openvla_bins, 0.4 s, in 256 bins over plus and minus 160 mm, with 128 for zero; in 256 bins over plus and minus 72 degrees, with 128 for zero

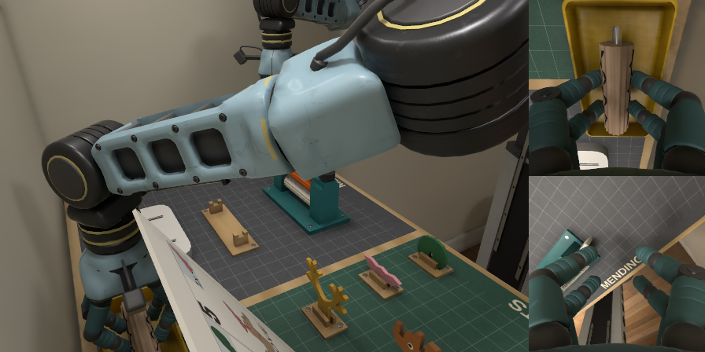R 29 -138 842, 3 89 46, 29 -45 85, 37, tips 18 -27 131, 19 27 131, -19 26 131, -19 -26 131. L -150 183 471, 4 88 46, -89 24 -39, 22, tips 19 19 129, 19 -19 130, -19 -19 130, -19 19 130. Base. Camera 411, -3 -89 -46

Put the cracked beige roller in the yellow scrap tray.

128 128 128 128 128 128 84 128 128 128 128 128 128 128 128 128 128 128 128 128 132 130 128 128 128 19 128 148 139 128 98 151 128 98 150 128 157 149 128 128 128
